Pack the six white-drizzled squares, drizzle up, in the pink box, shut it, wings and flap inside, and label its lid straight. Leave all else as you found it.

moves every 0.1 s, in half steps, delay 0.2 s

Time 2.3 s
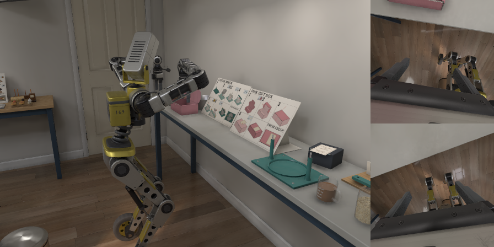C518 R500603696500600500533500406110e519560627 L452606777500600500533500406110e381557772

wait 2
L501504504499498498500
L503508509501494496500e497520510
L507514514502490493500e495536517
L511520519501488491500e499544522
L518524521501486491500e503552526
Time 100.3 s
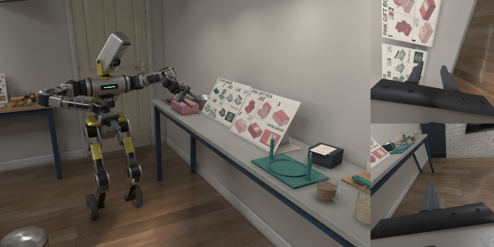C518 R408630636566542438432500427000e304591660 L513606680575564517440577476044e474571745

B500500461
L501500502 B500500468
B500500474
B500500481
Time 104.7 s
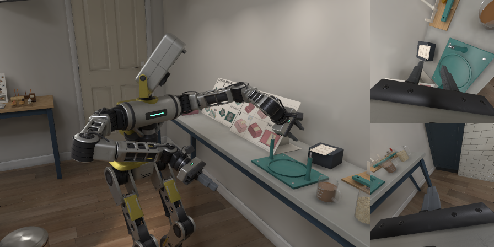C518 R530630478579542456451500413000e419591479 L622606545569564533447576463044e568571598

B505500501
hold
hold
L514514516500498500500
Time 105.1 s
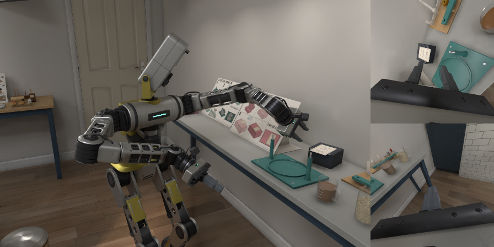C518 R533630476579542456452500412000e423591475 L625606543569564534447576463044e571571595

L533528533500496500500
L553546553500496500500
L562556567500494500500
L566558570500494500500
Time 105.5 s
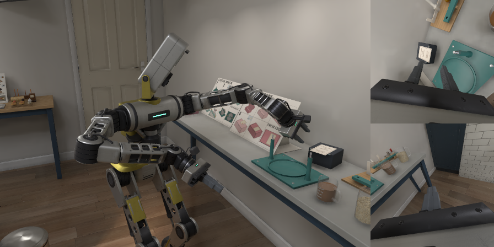C518 R533630476579542456452500412000e423591475 L629610548568564535448576462044e572573598

L561554563500494500500e512522534
L544540546500496500500
L527522527500496500500
L511512513
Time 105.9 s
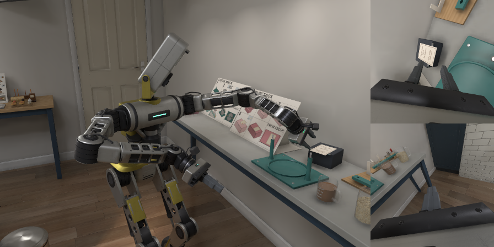C518 R533630476579542456452500412000e423591475 L644622563567564538450576459044e577580607

L504506505
L503502503
hold
hold
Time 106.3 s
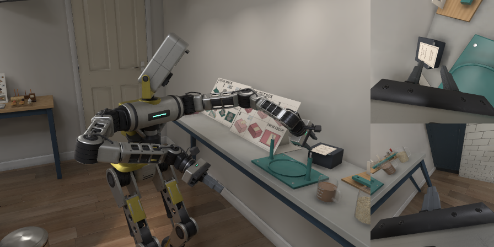C518 R533630476579542456452500412000e423591475 L645624565566564539450576459044e577581608

hold
hold
hold
L498498501
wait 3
L512516509
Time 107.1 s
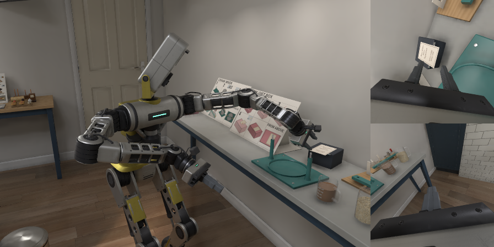C518 R533630476579542456452500412000e423591475 L645624565566564539450576459044e577580608

L523532515500500500496
L530542519
L531544521
L530536519
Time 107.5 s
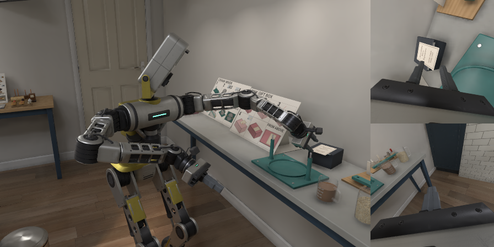C518 R533630476579542456452500412000e423591475 L648629568566564539450576459040e577582608

L527528516
L521522512
L519516510499502498479
L512500509
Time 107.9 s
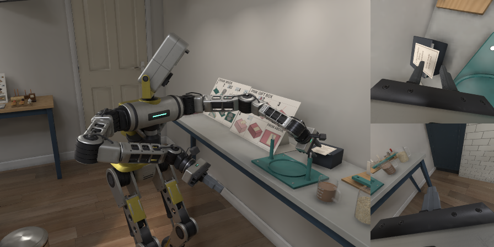C518 R533630476579542456452500412000e423591475 L655636571566564539450576459040e578587608

L506484504500500500482
L505476502
L508480505
L506490504
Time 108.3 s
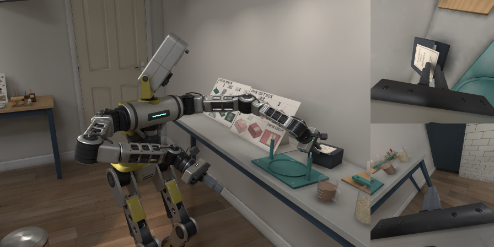C518 R533630476579542456452500412000e423591475 L657635573566564539450577459012e578587608

hold
L500498500
L500498500500500500489
L500500500
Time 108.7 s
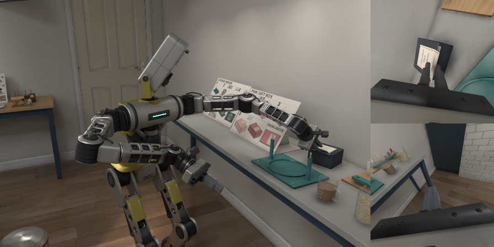C518 R533630476579542456452500412000e423591475 L658633573566564539450577459011e578587609

hold
hold
hold
hold
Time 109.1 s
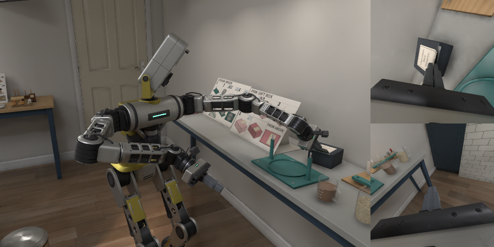C518 R533630476579542456452500412000e423591475 L658633573566564539450577459000e578587609

R514484491502498506500 L499480498509500490500
R527466480507498512500 L496458495518500479500e495480491
R540446469509496518500 L491442493521500471500
R550434461513494523500 L490434495526500467500
R553428460513494523500 L488430491528500466500
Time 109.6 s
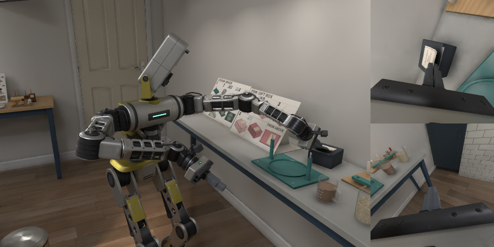C518 R537625473577548458453499412000e428583476 L657627573573553544459585466000e577583607

R549434465512496521500 L482432485526504467500
R535450474511496517500 L457440464517520477500
R522466486506496511500 L432452441509538488500e500460536
R510484492502498506500 L417458428502548495500e498456541
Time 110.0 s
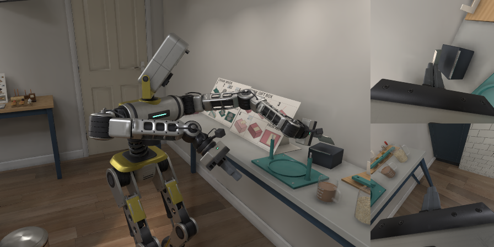C518 R547612465570562465456499410000e437572480 L654614571582527550479596483000e576581605

L410464420501552497500
L407468419500556500500
L404470417501556502500
L400476417501556502500e495480515
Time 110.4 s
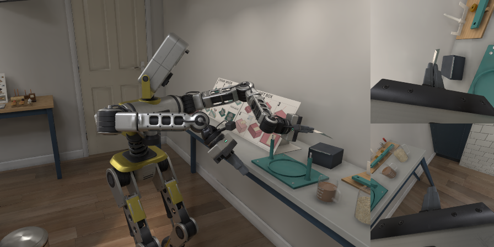C518 R550607463567567468457500410000e441570482 L634603553597520515481598494000e576571615

L397484414500558500500e495482508
L396492412500558500500e497488503
L394500413501558502500e497492497
L392510413501558502500e499498492
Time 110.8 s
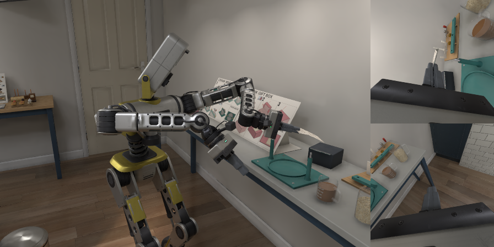C518 R550607463567567468457500410000e441570482 L612599535594520473480598503000e575568618

L391516416500558500500e499502485
L392524418500558500500e500504481
L391530420500558500500e502512476
L391536420501558502500e502518470
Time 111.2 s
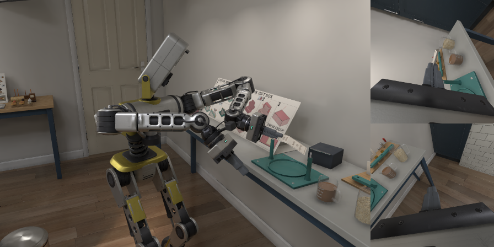C518 R550607463567567468457500410000e441570482 L592600519578520441482598511000e575567616

L392538424501556502500e500520464
L399538432500552500500e500522464
L411532441500546500500e500526466
L435524455501534502500e499520473
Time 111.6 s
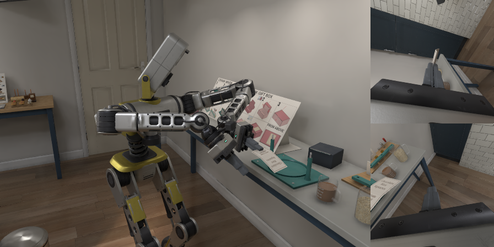C518 R550608463567567468457500410000e441570482 L568607502547521414488598517000e575570609

L458516471501522502500e497510480
L478510487500512500500
L494504496
hold
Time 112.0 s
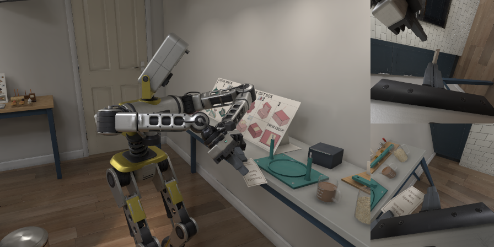C518 R550607463567567468457500410000e441570482 L553612492522521405493598520000e574574602

hold
hold
B496500499
B489500497
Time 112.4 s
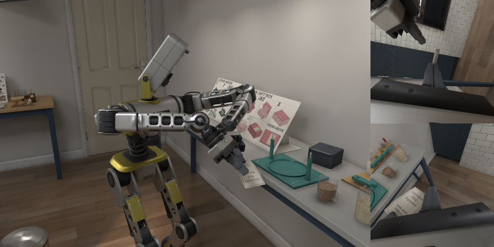C518 R550607463567567468457500410000e441570482 L552613492521521404493598520000e574574602

B481500494
B473500492
B466500490
B459501488
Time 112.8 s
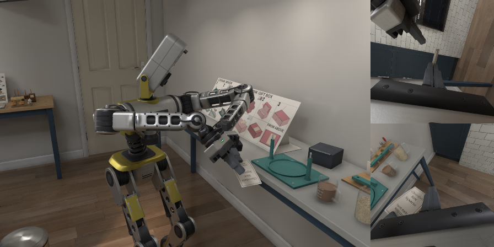C518 R546608465567567467456500410000e437570485 L549613494520521404493598520000e572574604

B453501486
B448501484
B443501483
B438501482
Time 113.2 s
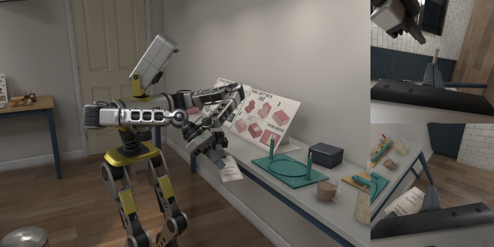C518 R528607477565567465453500412000e417570504 L532613506516521404494598520000e557575617

B435501480
R498498501 B433501479
B431501479
L500500500 B429501479
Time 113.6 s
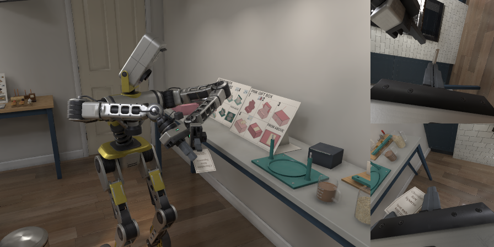C518 R503607495563567461448500415000e394570529 L509613523511521403495598520000e541575633

B429502479
B431502480
B433501480
B435501480
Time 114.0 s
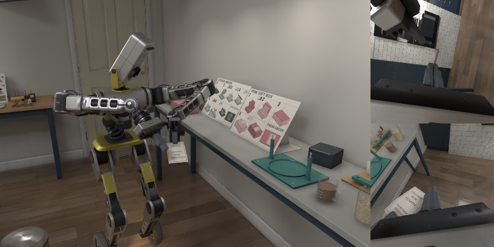C518 R480607513561567457443500418000e376570550 L488613541505521402497598521000e528575647

B439501481
B443501483
R502502499 B448501485
B454500486
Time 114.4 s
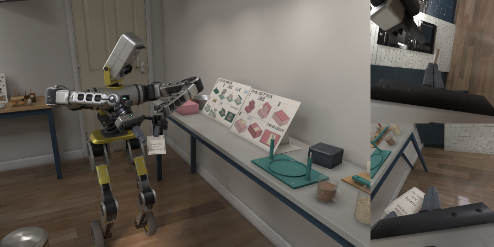C518 R455607537558567453438500422000e351570583 L464613564499521402498598521000e510575669

B460500488
B466500490
B474501492
B482500494
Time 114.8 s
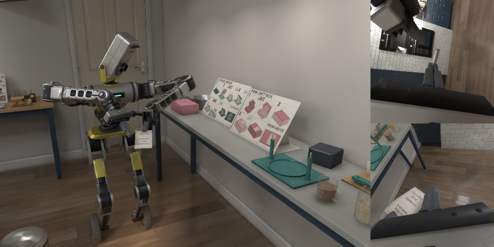C518 R440607552556567451434500424000e340570601 L451613579495521402499598521000e501575681

B489500497
hold
B500500504
B501500509
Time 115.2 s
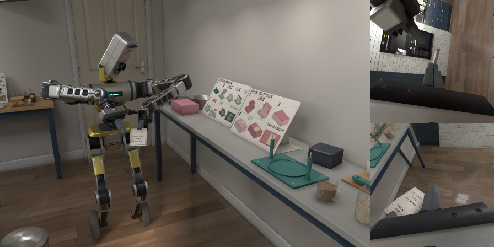C518 R435607558555567450433500425000e336570607 L446613584493521402499598521000e499574684

B500500514
B500500520
B500500525
R502500499 L503500501 B500500530
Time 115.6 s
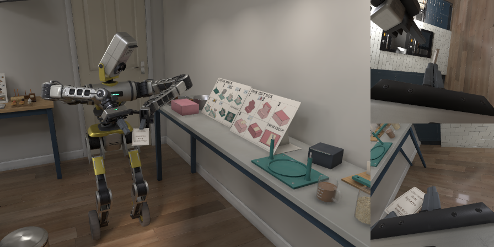C518 R439607559556567452435500424000e339570606 L449613586496521402499598521000e499574687

R503500501 B500500536
B501500541
B501500545
B501500550
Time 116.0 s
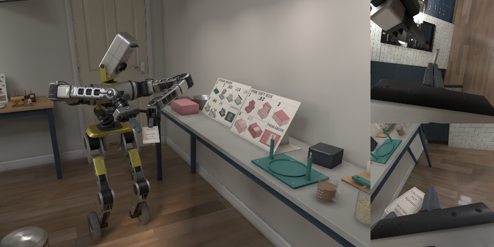C518 R456607566561567458444500417000e353570601 L463613594506521402496598521000e502574702

B501500555
R503500501 L503500501 B501500559
B501500562
B502500566
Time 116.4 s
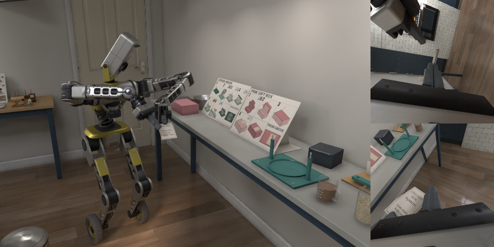C518 R478607579567567468457500409000e372570597 L481613608521521405493598520000e502575722

B502500569
B501500572
B501500575
B502500578
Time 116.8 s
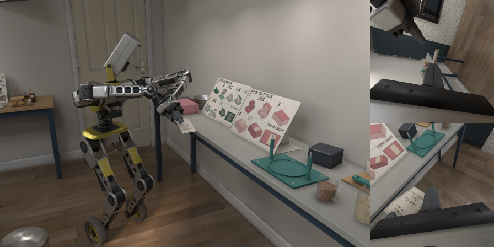C518 R504608601572567483477500403000e397570598 L500613630540521411489598518000e498575746

B502500580
B502500582
B501501583
B501501584
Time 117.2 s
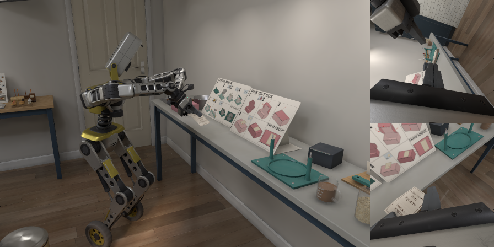C518 R525608629574567498498500400000e417570602 L515613656558521421486598515000e490575766

L501500502 B502500585
B502500585
R500500500 B502500585
B502500584
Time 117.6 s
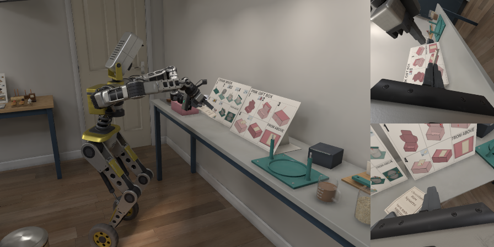C518 R543607673572567519527500404000e451570618 L526613697578521441482598511000e467575798

B502500584
L499500498 B501500583
B501500581
B501500579
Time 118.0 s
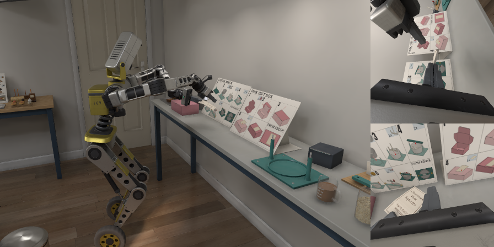C518 R548607710565567535548500412000e468570633 L526613729589521460480598506000e449575812

B502500578
B502500575
B502500572
B501500569
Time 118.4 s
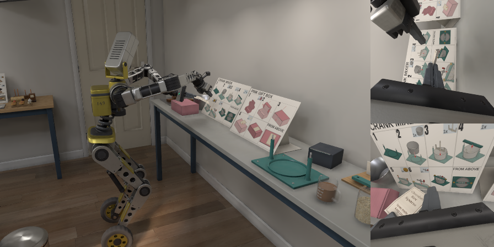C518 R543607750555567550568500426000e485570656 L518613763596521483479598501000e423575825

B501500566
B501500562
B501500558
R501500497 B501500554
